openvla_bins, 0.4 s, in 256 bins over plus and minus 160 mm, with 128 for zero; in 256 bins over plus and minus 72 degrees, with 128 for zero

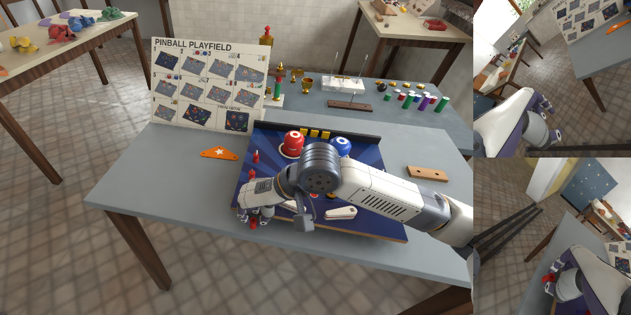R 39 152 554, -1 72 70, -98 -16 15, 3, tips 15 33 124, 16 59 125, 7 44 63, -10 41 57, -21 40 52. L -505 133 326, 0 72 70, 12 69 -71, 18, tips 15 -24 124, 15 -70 125, 6 -44 74, -10 -40 66, -21 -39 59. Base. Head -13 44. Camera 1329, 0 -72 -70

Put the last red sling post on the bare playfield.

142 79 87 128 128 128 0 128 128 128 128 128 128 128 128 128 127 129 127 128 129 127 128 128 128 128 128 128 48 128 128 128 128 128 128 128 128 128 128 128 128 128 128 128 128 128 128 128 128
